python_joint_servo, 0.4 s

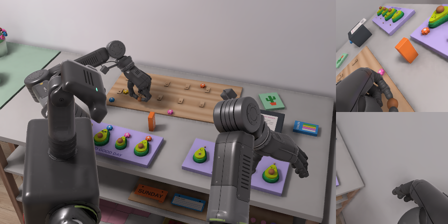R joints 122 40 -69 97 -100 103 -126, 518 -176 328, 0 0 -100, 100 0 0, 96, tips 15 -12 123, 21 106 124, 4 106 125, -13 107 122, -28 104 102. L joints 131 115 -109 101 109 -80 -55, 308 534 42, 0 0 -100, -74 67 0, 6, tips 18 -32 106, 18 -61 108, 7 -45 63, -10 -42 56, -22 -41 52. Torso joints 181. Base. Camera 173 -760 1034, 14 76 -63, 98 -21 -3
right.servo_j([2.122, 0.695, -1.198, 1.687, -1.748, 1.794, -2.207])
right.gripper.move(0.096)
right.move_thumb(0.015, -0.012, 0.123)
right.move_index(0.021, 0.106, 0.124)
right.move_middle(0.004, 0.106, 0.125)
right.move_ring(-0.013, 0.107, 0.122)
right.move_little(-0.028, 0.104, 0.102)
left.servo_j([2.278, 2.013, -1.907, 1.765, 1.908, -1.391, -0.964])
left.gripper.move(0.006)
left.move_thumb(0.018, -0.032, 0.106)
left.move_index(0.018, -0.061, 0.108)
left.move_middle(0.007, -0.045, 0.063)
left.move_ring(-0.010, -0.042, 0.056)
left.move_little(-0.022, -0.041, 0.052)
torso.move(0.181)
base.move(0.000, 0.000, 0.000)

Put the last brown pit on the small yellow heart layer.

right.servo_j([2.125, 0.694, -1.197, 1.685, -1.747, 1.796, -2.207])
left.servo_j([2.276, 1.912, -1.888, 1.975, 1.879, -1.300, -0.664])
left.gripper.move(0.000)
left.move_thumb(0.018, -0.038, 0.103)
left.move_index(0.019, -0.053, 0.104)
left.move_little(-0.021, -0.040, 0.052)
torso.move(0.180)
